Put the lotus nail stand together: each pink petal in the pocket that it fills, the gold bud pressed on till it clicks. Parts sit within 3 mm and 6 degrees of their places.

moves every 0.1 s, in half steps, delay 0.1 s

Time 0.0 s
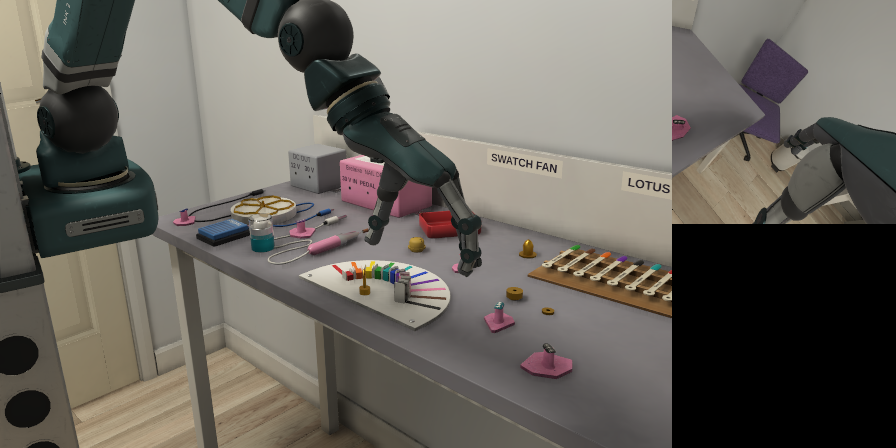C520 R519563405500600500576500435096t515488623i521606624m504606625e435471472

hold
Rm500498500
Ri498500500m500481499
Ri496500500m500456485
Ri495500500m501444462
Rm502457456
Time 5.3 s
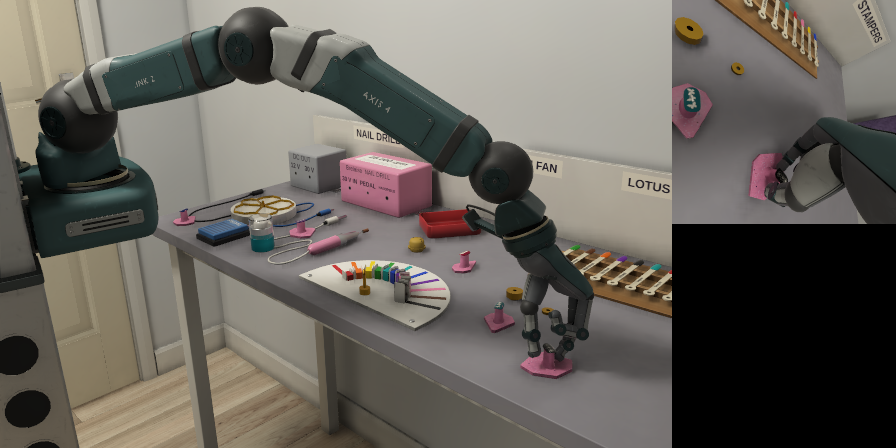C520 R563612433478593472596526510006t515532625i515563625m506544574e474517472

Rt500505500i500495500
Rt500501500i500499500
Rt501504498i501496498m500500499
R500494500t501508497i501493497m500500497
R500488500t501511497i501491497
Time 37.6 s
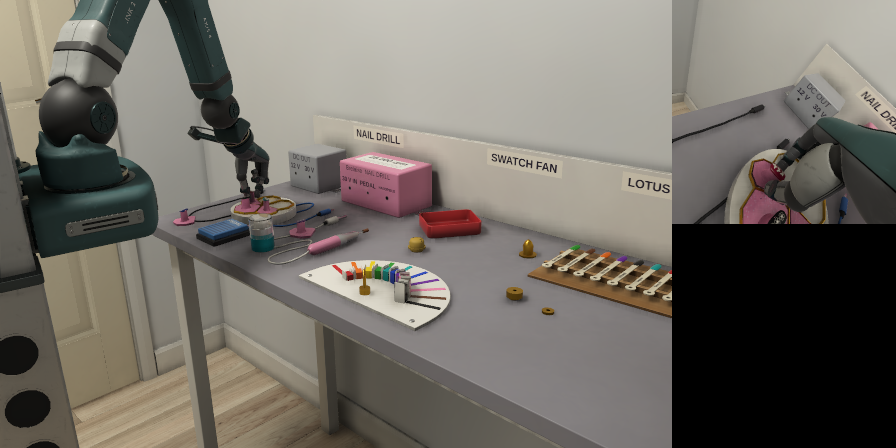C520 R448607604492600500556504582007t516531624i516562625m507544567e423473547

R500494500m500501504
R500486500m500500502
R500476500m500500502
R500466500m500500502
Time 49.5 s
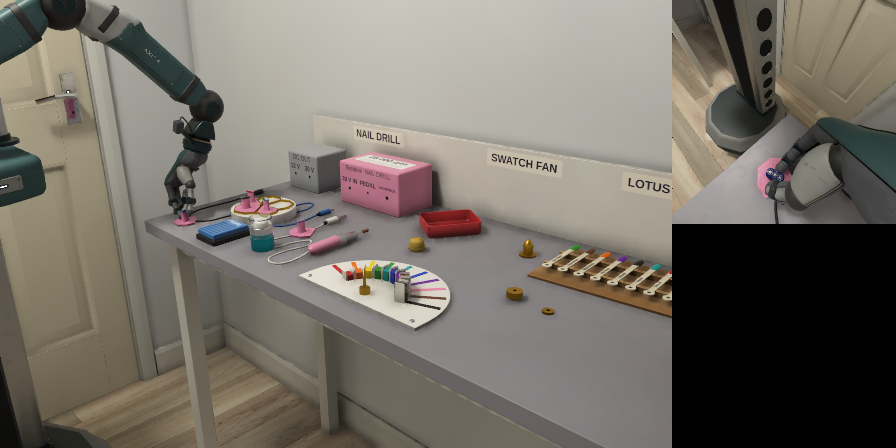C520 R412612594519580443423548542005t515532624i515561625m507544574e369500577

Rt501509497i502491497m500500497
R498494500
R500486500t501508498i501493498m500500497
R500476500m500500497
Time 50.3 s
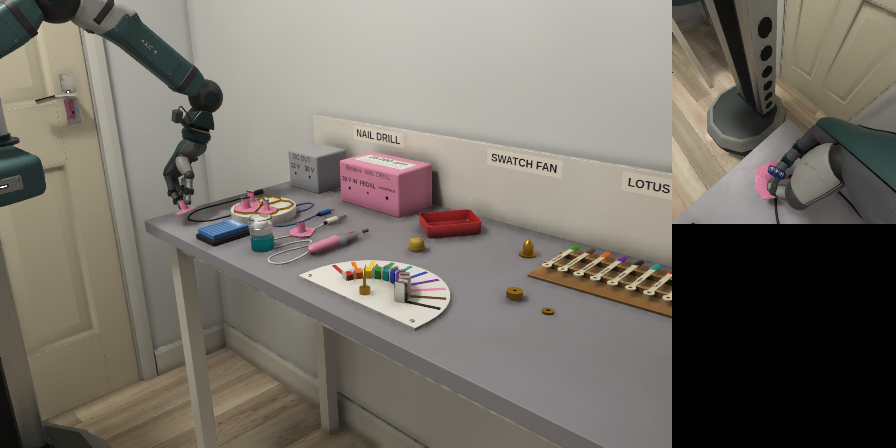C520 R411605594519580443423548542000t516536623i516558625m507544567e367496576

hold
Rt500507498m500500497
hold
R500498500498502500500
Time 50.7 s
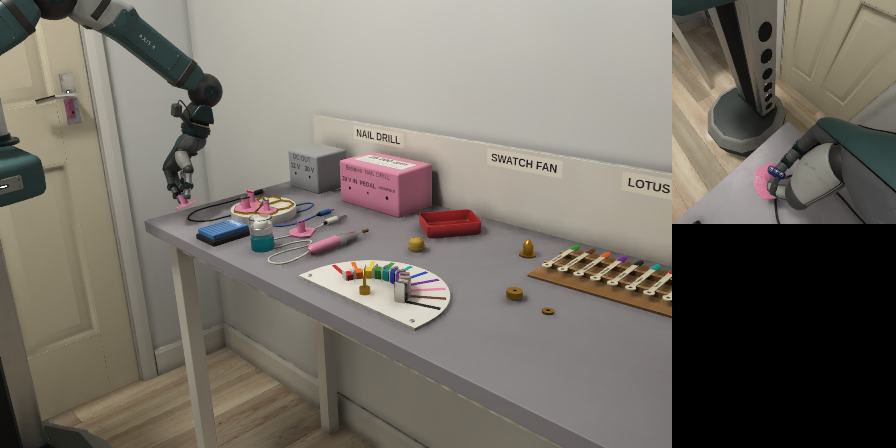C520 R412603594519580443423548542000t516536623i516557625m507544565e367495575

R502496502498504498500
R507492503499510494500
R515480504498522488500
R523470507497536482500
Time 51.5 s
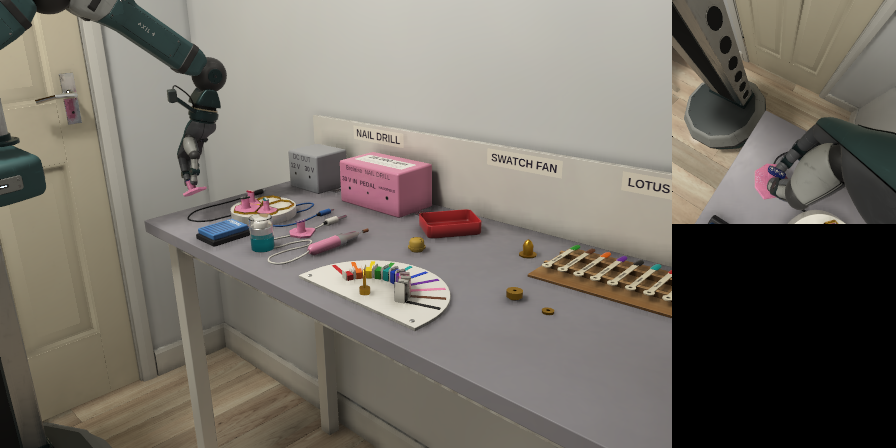C520 R418595596510576436452560564000t515536623i516558625m507544563e366492573

R533484507501554480500
R533492507503554479500
R533498507505554481500
R535498507507556481500
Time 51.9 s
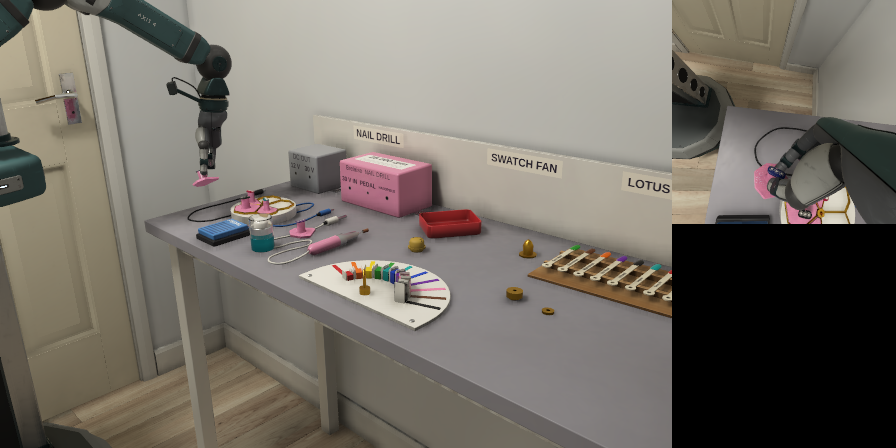C520 R425591598495576436491564576000t515536623i517557625m507545563e366491570

R535498507508556483500
R533498505510556482500
R533498503512556482500
R533498503514554484500
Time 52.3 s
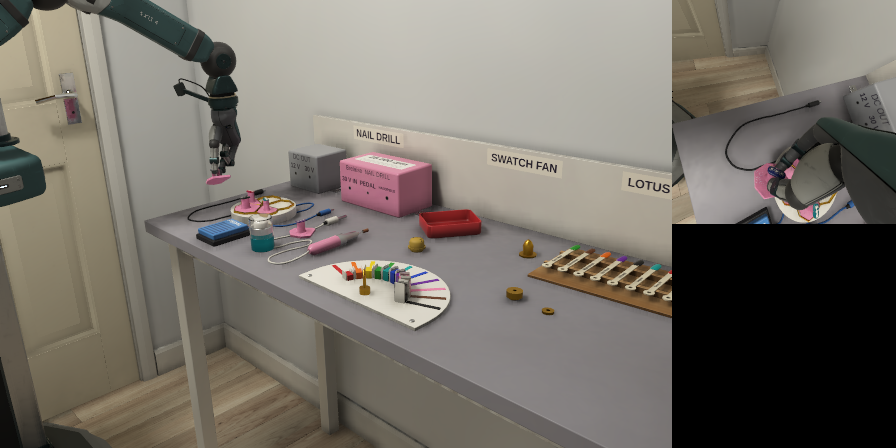C520 R432591600479581446533558575000t515536623i517557625m507545563e367491568

R531498504514554486500
R531498504516554486500
R533498503518554485500t501507498i500492497
R531498504518554487500
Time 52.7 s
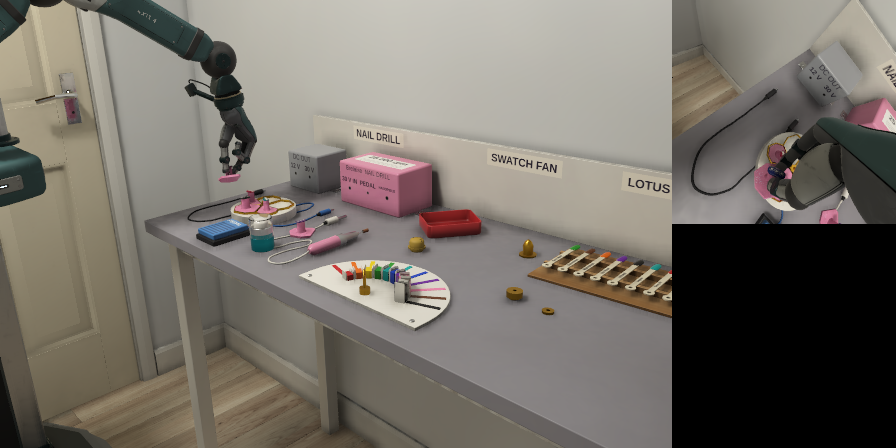C520 R439591601470590469571543556000t515536623i517557625m507545563e367489565

R529498502521554489500
R531498502523552489500
R531500502523552489500
R529500502525552488500
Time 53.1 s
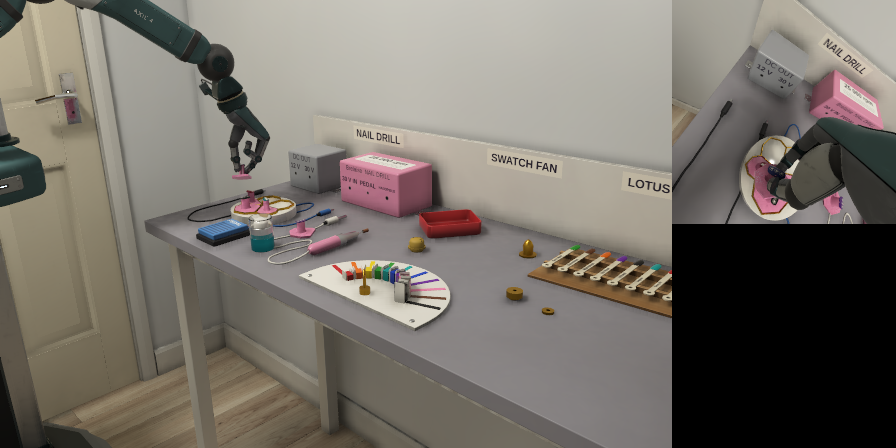C520 R446591603470595496591530528000t516536623i516557625m507545563e367487563

R527500502527550490500
R529502502529548490500
R528508500529546490500
R526512500529544492500
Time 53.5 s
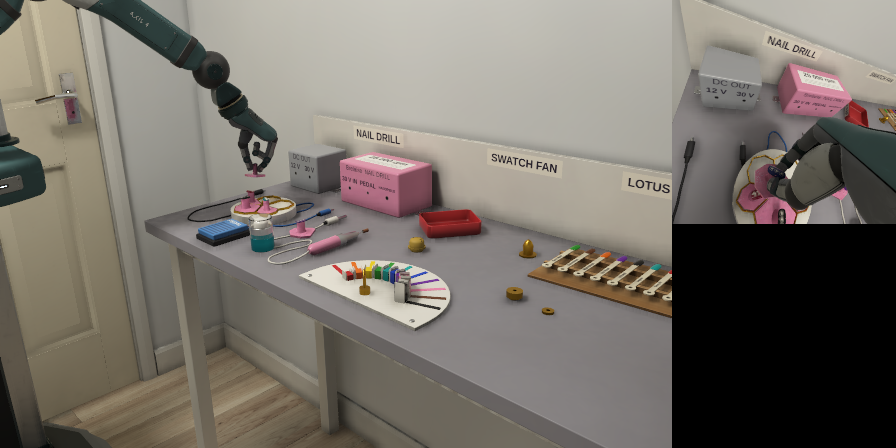C520 R452591605479595521598521501000t516536623i516557625m507545563e367487561

R518516501523534495500
R512520500516522496500
R508520499508512499500
R502518500504504499500
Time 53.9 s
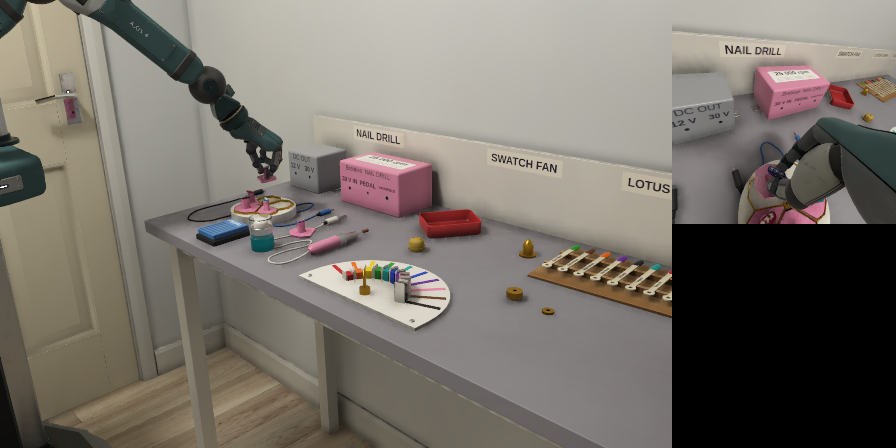C520 R457595606492591542596518479000t516536623i516557625m507545563e368488561

R500512500
hold
R500502498
R500500498500500500500
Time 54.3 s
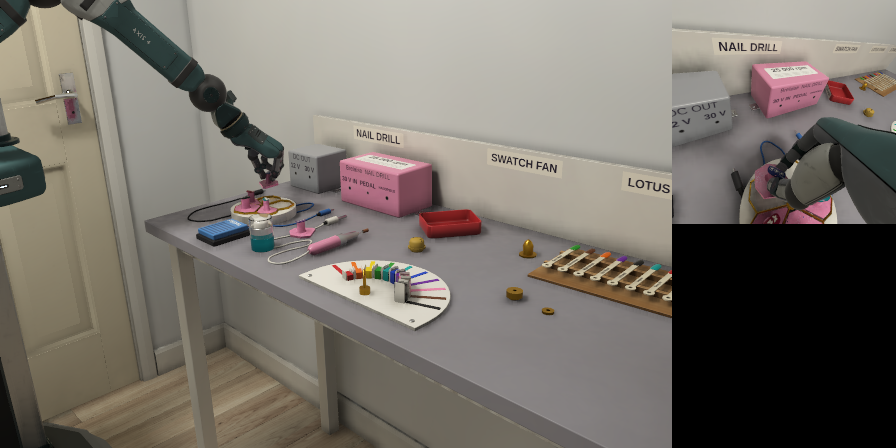C520 R457597606493590543596518477000t516536623i516557625m507545563e369490562

hold
hold
R498508502499500504500
R498516502499502506500
R498522502499502506500
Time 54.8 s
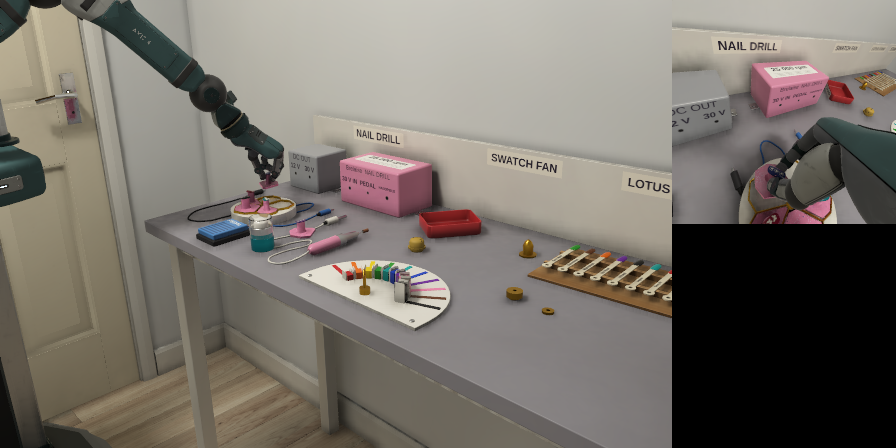C520 R457598606492590543595519477000t516536623i516557625m507545563e370490562

R498524502499502504500
R498524500
R500518500
R500512500500500500500
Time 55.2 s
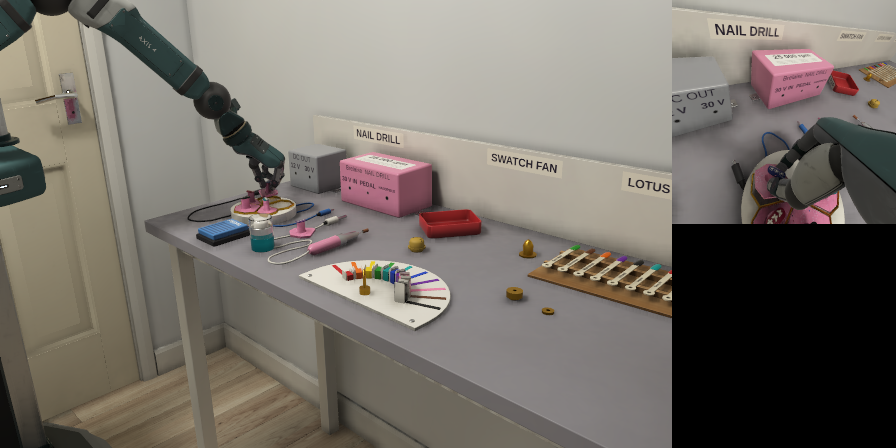C520 R457603607489590542594523476000t516536623i516557625m507545563e372493563

R500510500
R500508502
R500508502
hold
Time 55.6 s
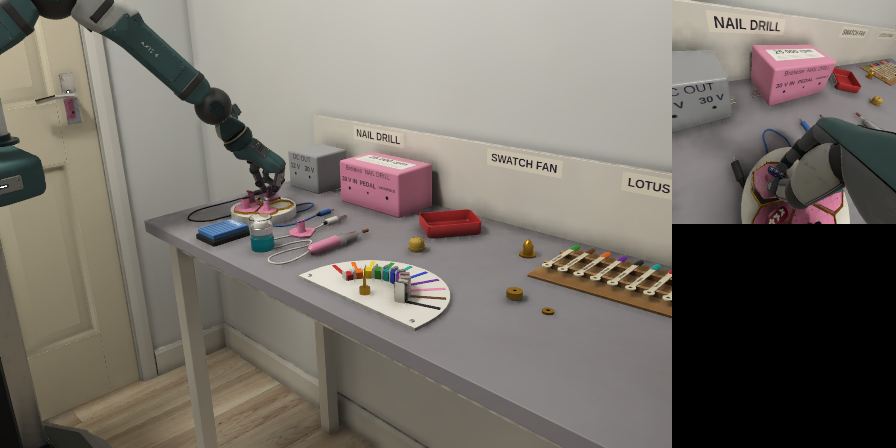C520 R457606607489590542594523476000t516536623i516557625m507545563e373495563

hold
hold
Rt501503500i501496499
Rt501500500i500499500
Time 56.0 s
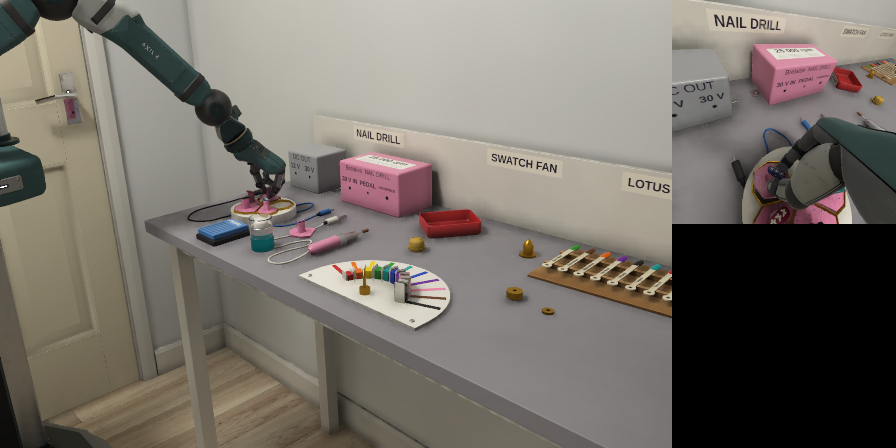C520 R457606607489590542594523476000t516536623i516557625m507545563e373495563

Rt500498500i500502500
Rt500497500i500503500
hold
hold
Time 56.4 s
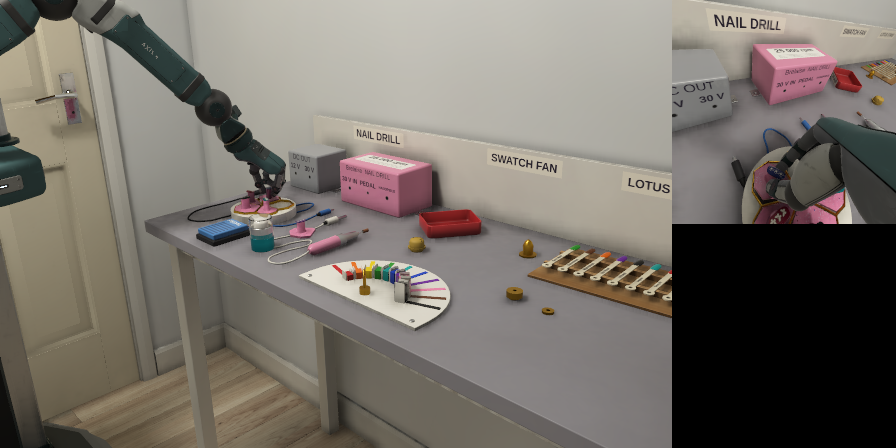C520 R457606607489590542594523476004t516533624i516560625m507545563e373495563

Ri500502500m500500501
hold
R500496500
R500490500
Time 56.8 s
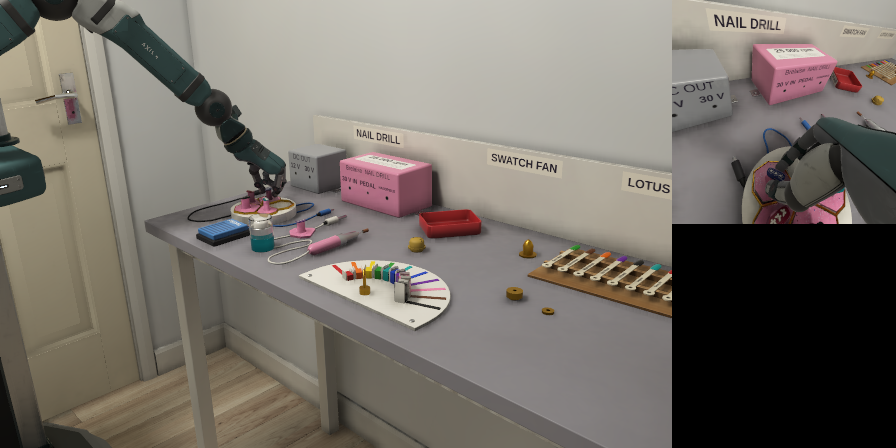C520 R457606607489590542594523476006t516533624i516562625m507545564e373495563

R498482500
R498472500
R500464500t499499500i499501500m500499503
R500462500t499498500
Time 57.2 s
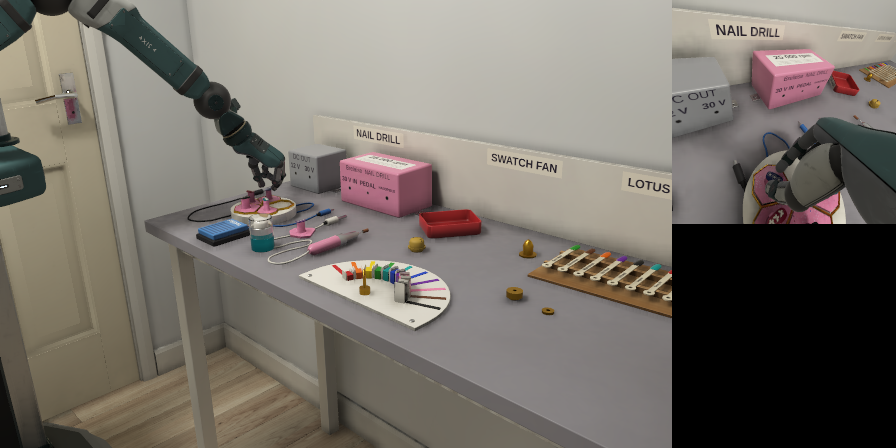C520 R457601607489590543594523476006t516533624i516562625m507545565e371492563

R500464500t499497500i499502500m500497505
R500468500t500497501m499498505
R500478500
R500490500
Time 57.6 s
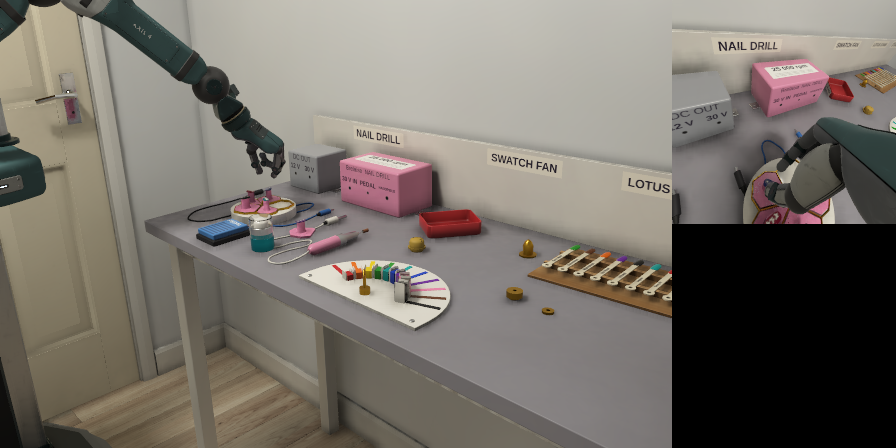C520 R457594607489590543594523476009t515529624i515564625m506542570e368489562

Rm500500502
Rm500500502
hold
Rm500501502 B504500496
B514500485
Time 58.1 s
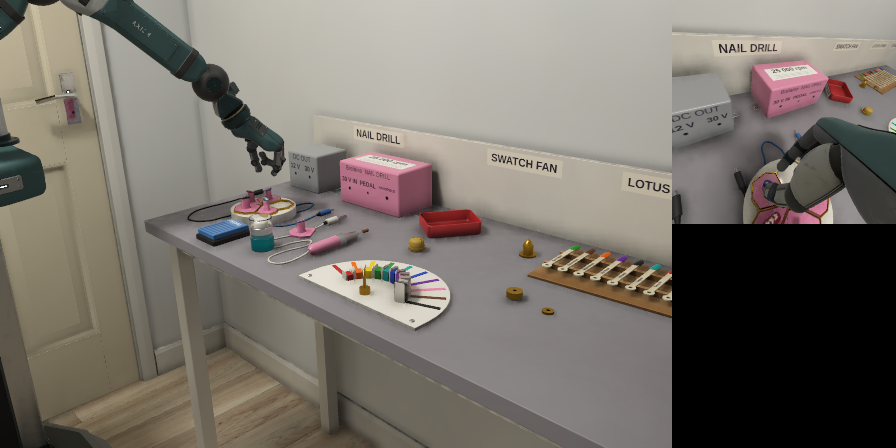C520 R457594606489590542594523476009t515529625i515565625m506542572e369489561

B529499469
R503500493m500501501 B543498455
B552497445
R500500498 B557497441
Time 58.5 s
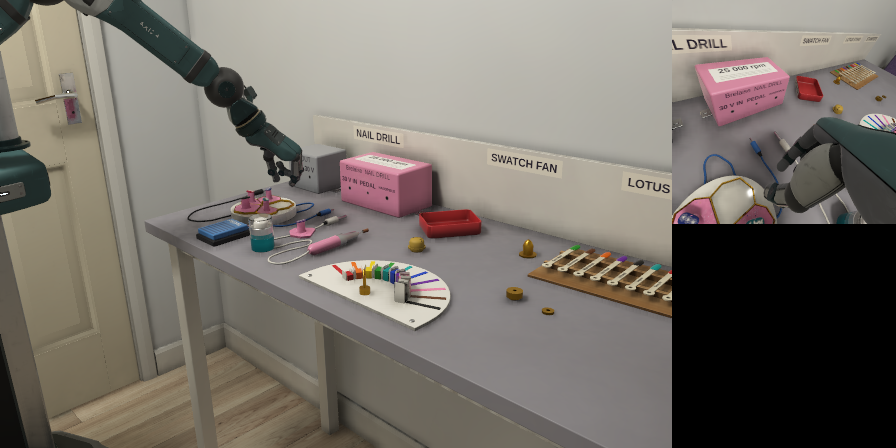C520 R474594572495590543591523464010t515529625i515565625m506543574e380489538

B557497442
B552497446
B543498454
B531499469
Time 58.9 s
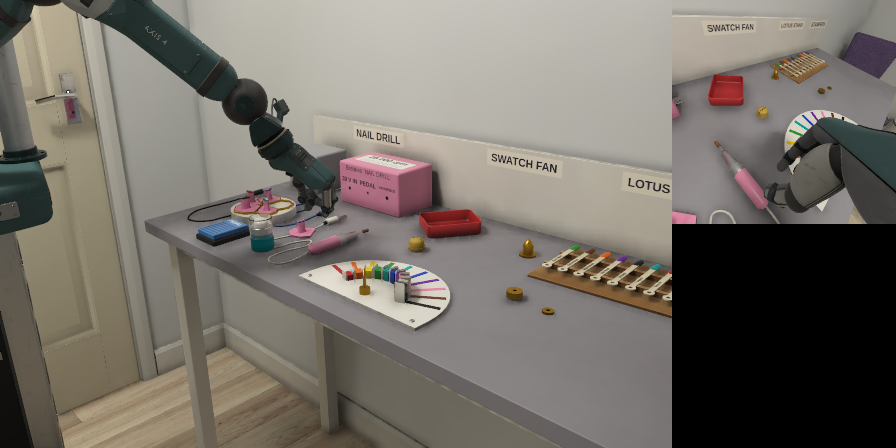C520 R490594524502590544583523450010t515529625i515565625m506543574e392489507

R497498505 B516499484
R499498506 B507500498
R499498504 B507500510
B515500520
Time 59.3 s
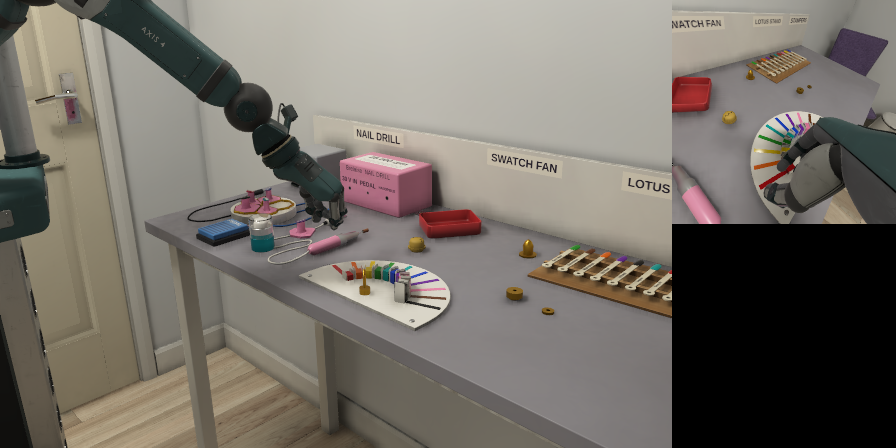C520 R492593518503590544583523449010t515529625i515565625m506543574e394489501

B525500529
R500500498 B533501539
R500500502 B540501549
B546502555
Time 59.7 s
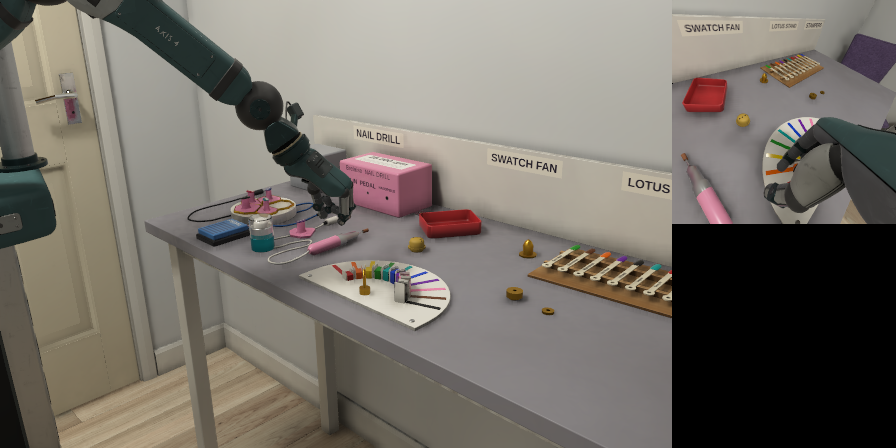C520 R496594524498590544588523458010t515529625i515565625m506543574e400489497

B551503562
R500500500 B557503568
B561504572
B564505576
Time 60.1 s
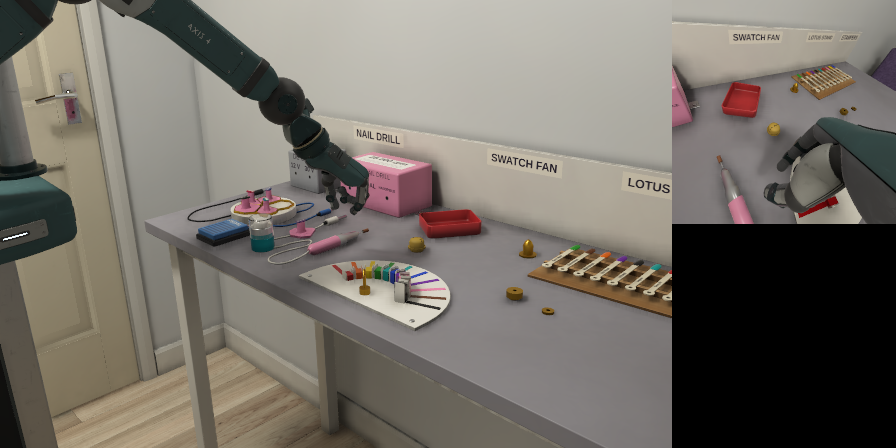C520 R502594537489590543594523476010t515529625i515565625m506543574e413489492

R500500502 B567505579
B568505579
B568505580
B568505580
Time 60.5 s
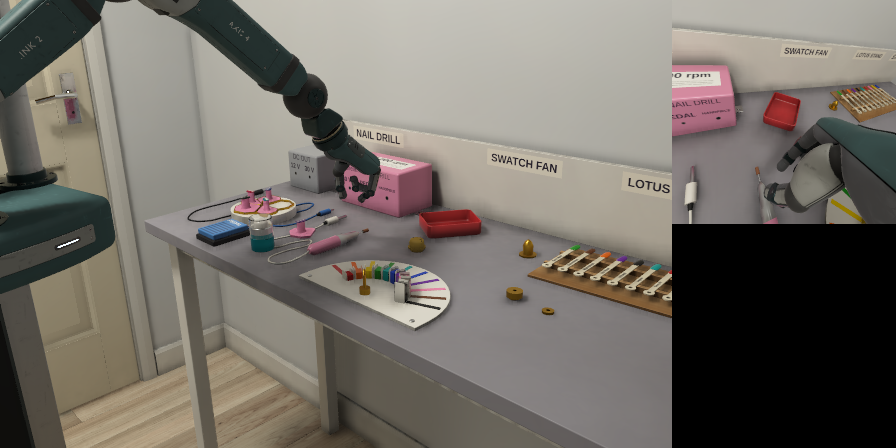C520 R505594555479590539597523500010t515529625i515565625m506543574e430489489

B566505577
B564505574
B560505569
B555504563
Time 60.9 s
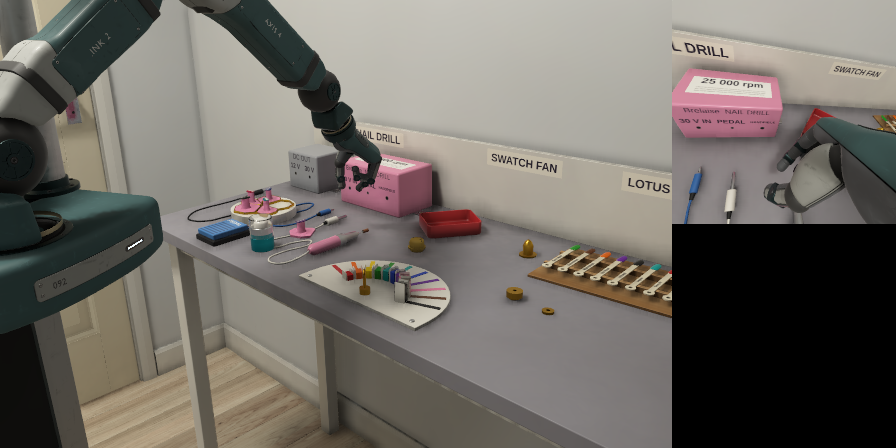C520 R503594572471590533595523522010t515529625i515565625m506543574e446489491

R498500500 B550503556
B544503549
B537503543
B529502533
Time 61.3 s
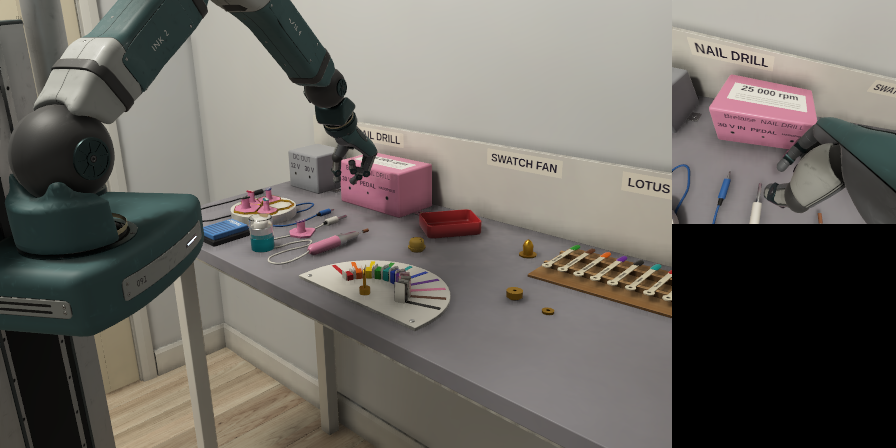C520 R500594583466590528590523537010t515529625i515565625m506543574e457489494

R500498498 B522502523
B514501514
R502500498 B506501506
R500500500
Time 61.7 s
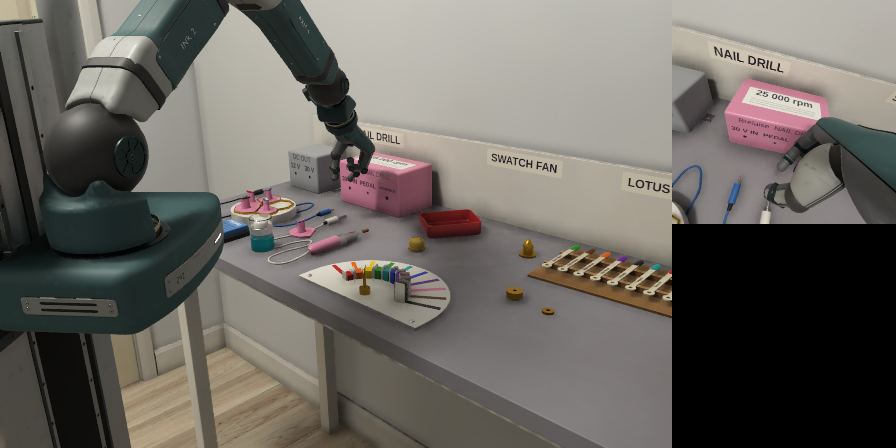C520 R501594586465590526588523541010t515529625i515565625m506543574e461489495

hold
hold
hold
hold
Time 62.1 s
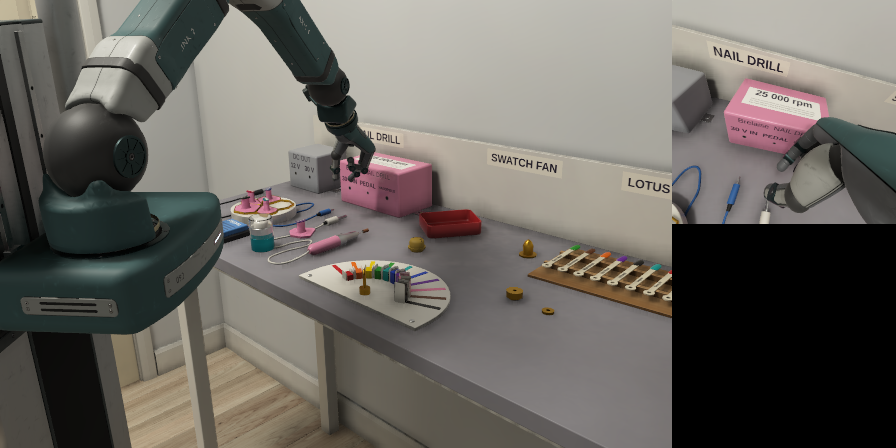C520 R500594586465590526588523541010t515529625i515565625m506543574e461489495

hold
hold
hold
R498500498498502502500 B500500500
R495500495497508507500
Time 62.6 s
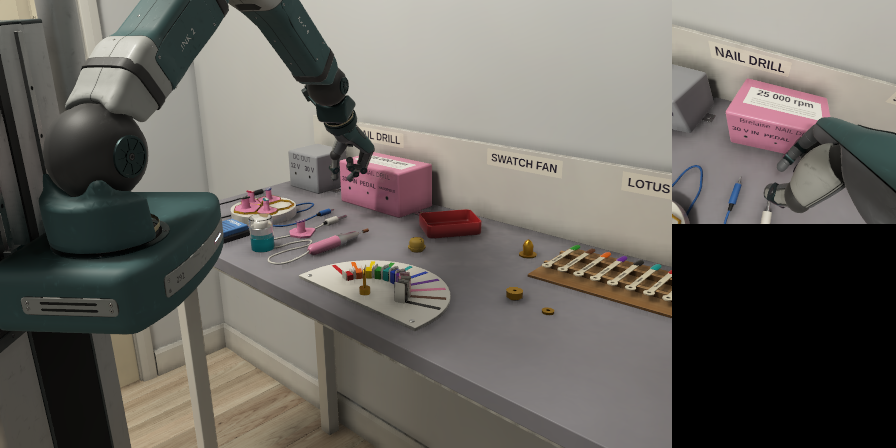C520 R500594586464590526588523542010t515529625i515565625m506543574e461489495

R488500486494518515500
R481500479491528522500
R476500473488536526500
R471502470484540529500
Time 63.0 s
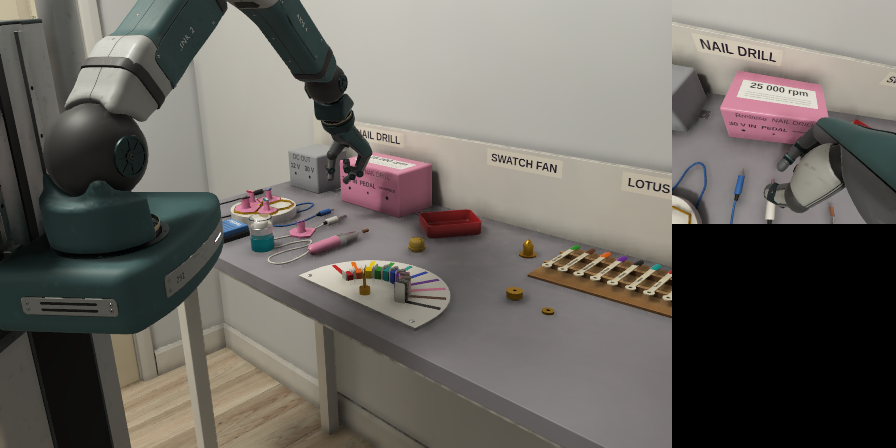C520 R497594583457586528590536526010t515529625i515565625m506543574e460487494

R469502468482544529500
R469502468480544527500
R469506470479544523500
R469510470477544522500
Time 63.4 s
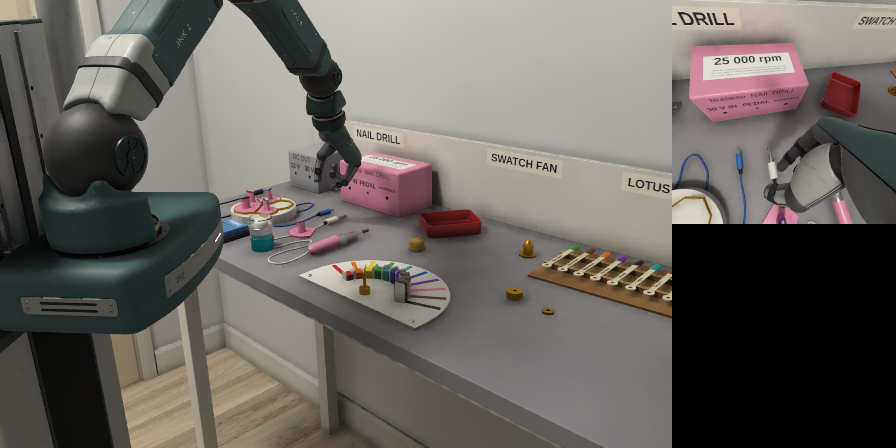C520 R491594577450581531584554495010t515529625i515565625m506543574e458486494

R469520470477544520500
R469526470476544516500
R467530470474544514500
R467532470473542510500
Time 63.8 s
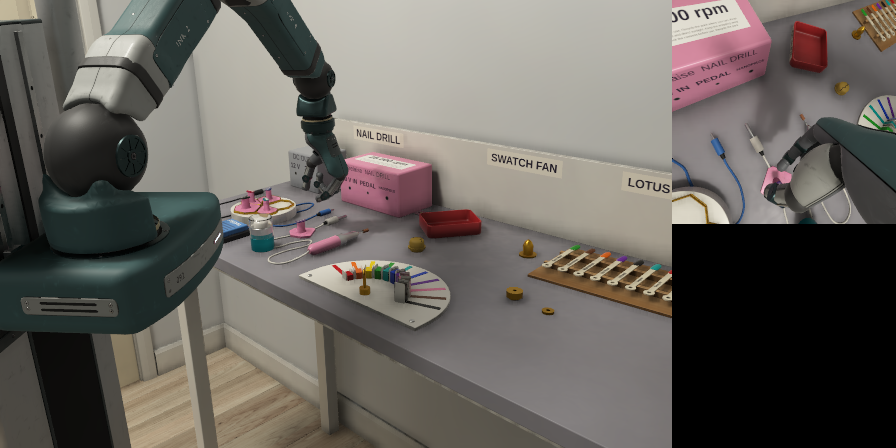C520 R484598570450580535568560458010t515529625i515565625m506543574e457488496

R470530474475538508500
R474524477477532505500
R484516484484522502500
R491508491492512501500
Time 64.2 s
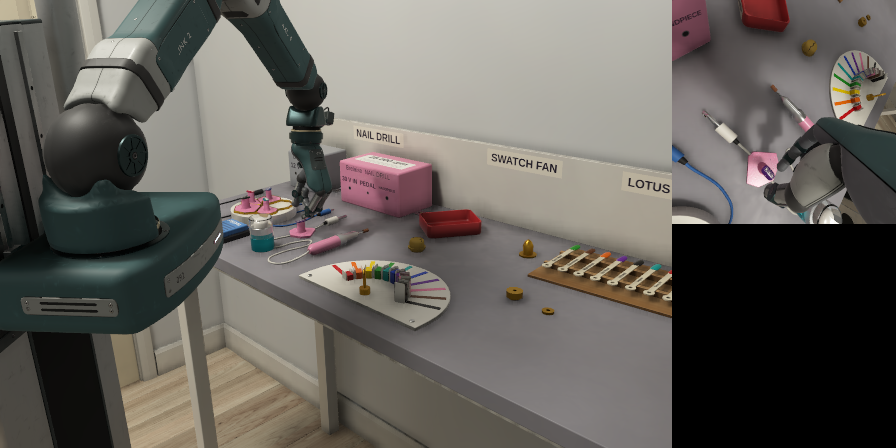C520 R477605564456584533546552429010t515529625i515565625m506543574e456492500

R495502497496504501500
hold
hold
hold
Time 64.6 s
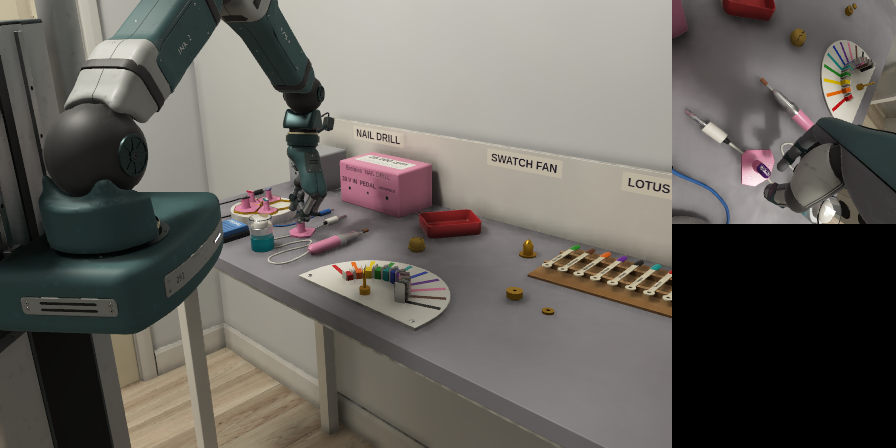C520 R476605564457584532544551426010t515529625i515565625m506543574e456493500

R503504504
R505510507
R505514509
R505518509
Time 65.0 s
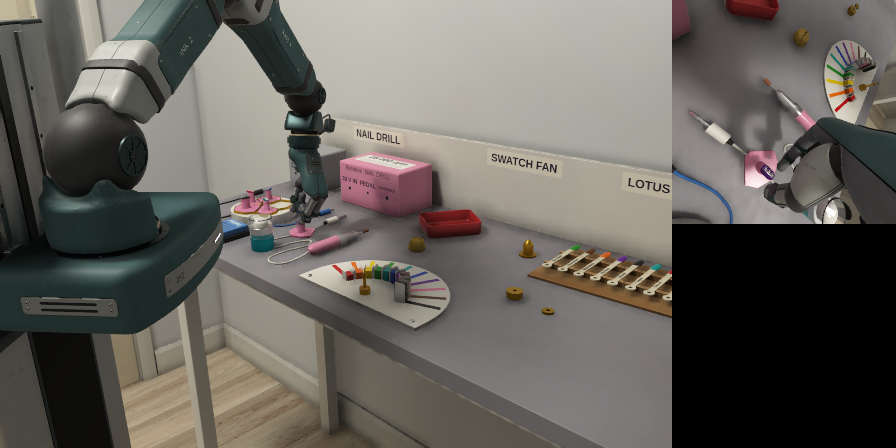C520 R477607565457584532544551426010t515529625i515565625m506543574e456494501

R503520508
R503518506
R500514502
R500508500
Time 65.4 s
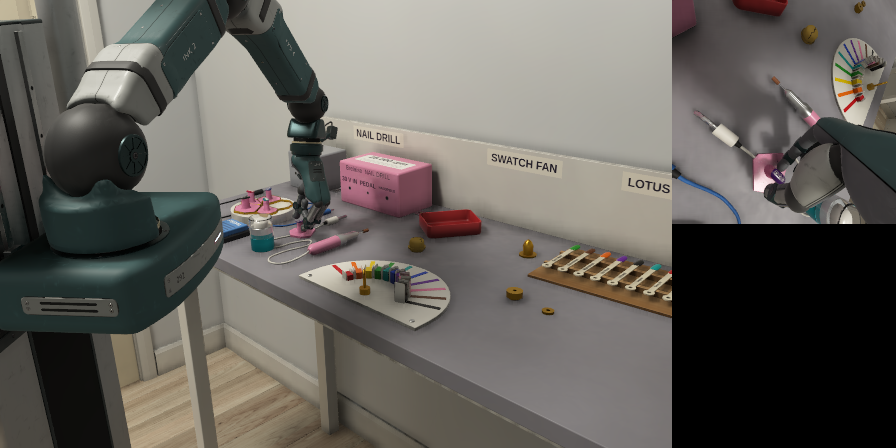C520 R478611566457584532544551426010t515529625i515565625m506543574e457498504

R500504498
hold
R500500500
hold
Rt500506500i500497501
hold
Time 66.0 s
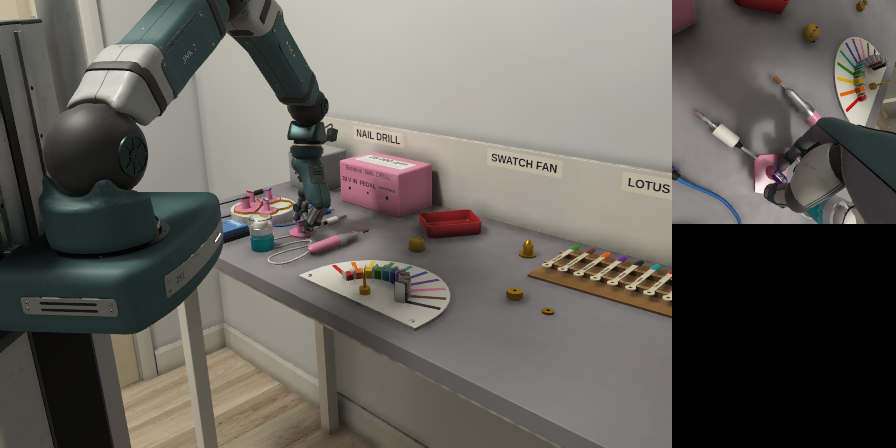C520 R478612566457584532544551426010t515529625i515564625m506543574e457498504

R498502500i500496500
Rt500501499
Rt500505498i501494498m500500499
R500502500t501509497i502491497m500500497
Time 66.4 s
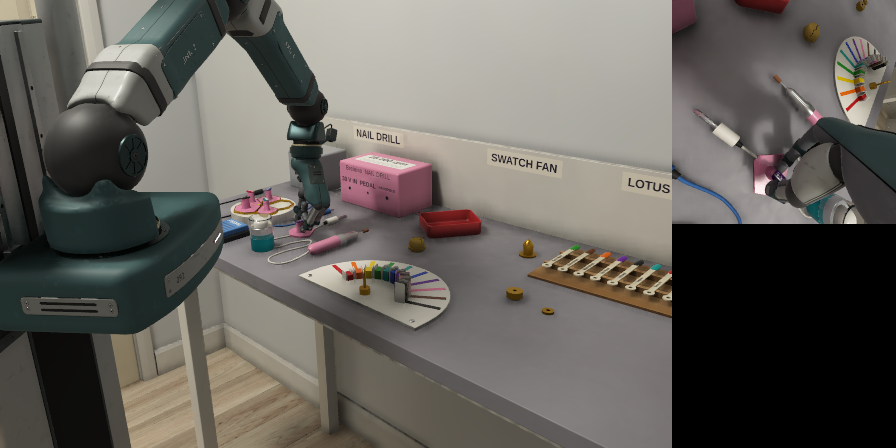C520 R477612566457584532544551426005t515532625i515561626m506543574e457498504

Rt501512497i502490497
R500494500m500500497
R500486500m500500497
R500476500m500500497
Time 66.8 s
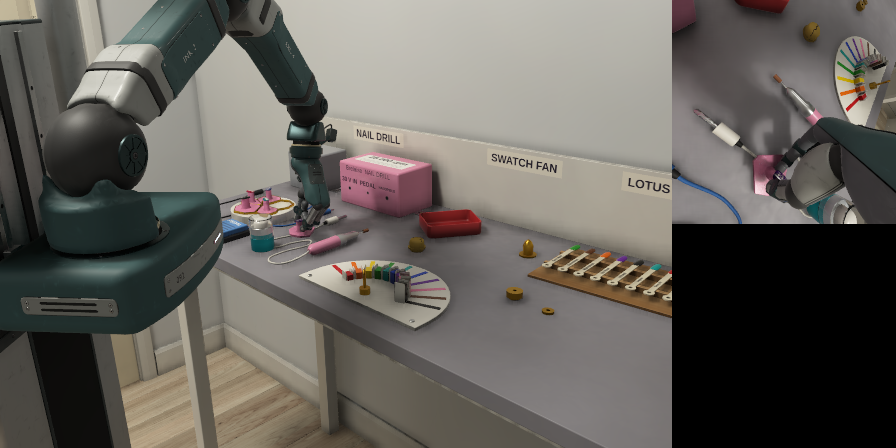C520 R477612566457584532544551426001t515535624i516559625m506543571e457498504

R502468500i501491497m500500497
R502466498
R500470498m500500497
R500480500
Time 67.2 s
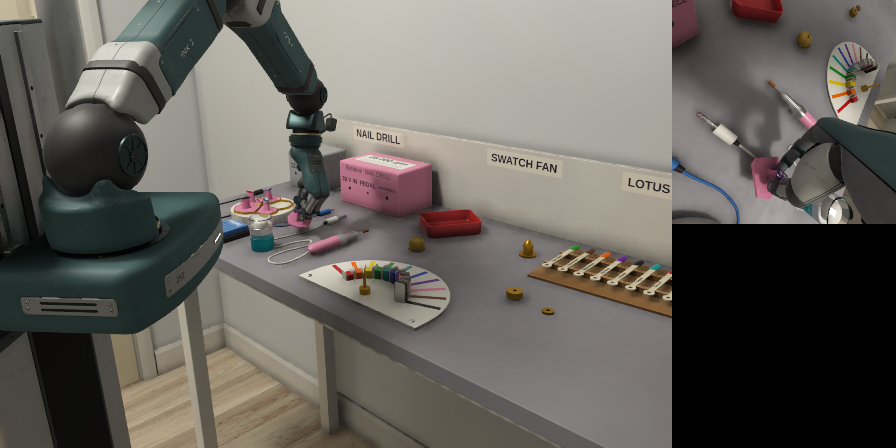C520 R477605566457584532544551426000t515537624i516559625m507544568e456494501

hold
Rm500500497
hold
hold
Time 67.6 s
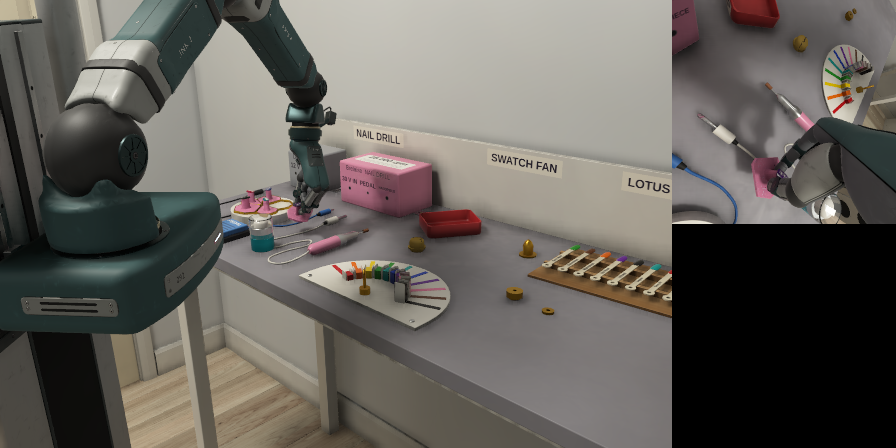C520 R477603566457584532544551426000t515537624i516558625m507544564e456493501

R498500502500496500500t502508497m500501499
R499500504502490502500
R497498510508478501500
R496494517512466500500
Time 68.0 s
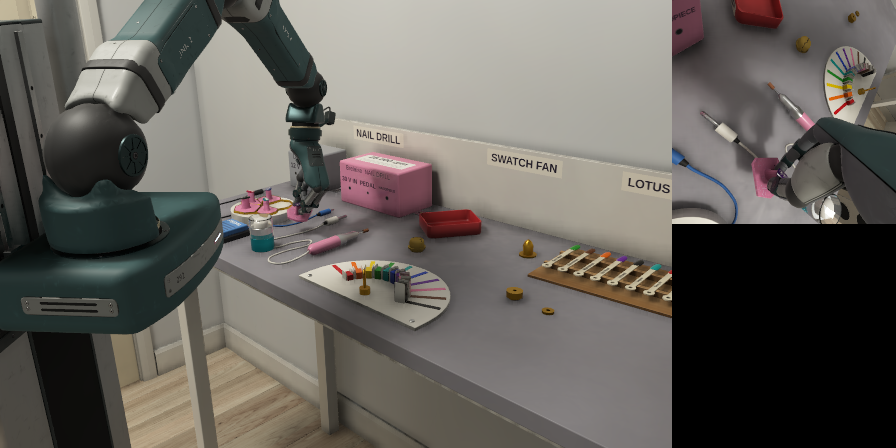C520 R477603567455584531546551428000t515537623i516558625m507544563e456494501

R493492521516456500500
R492490525518452499500
R492486525518450497500
R494484525516448498500
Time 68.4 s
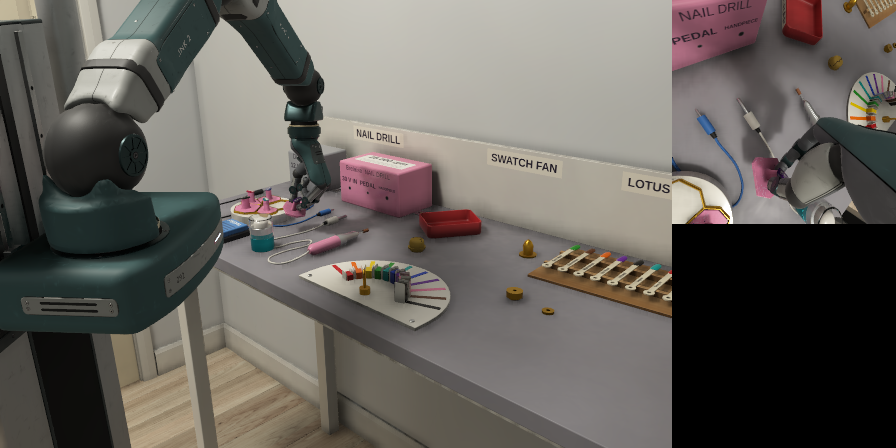C520 R475602571446581525565558451000t516537623i516558625m507545563e455492501

R492484527516448496500
R492486527515448494500
R490486526515448492500
R490486526515448492500
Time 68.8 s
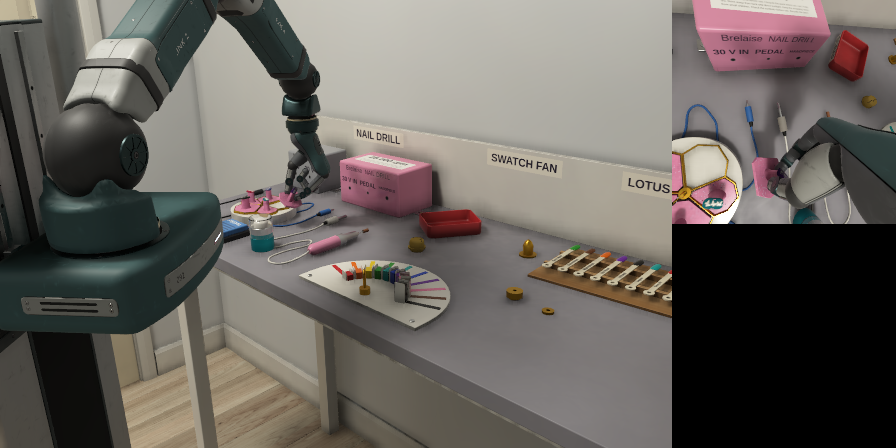C520 R474598577441580512579560488000t516537623i516558625m507545563e454491500

R490488528515448490500
R490490528514448488500
R488494526512448488500
R486496526512448486500
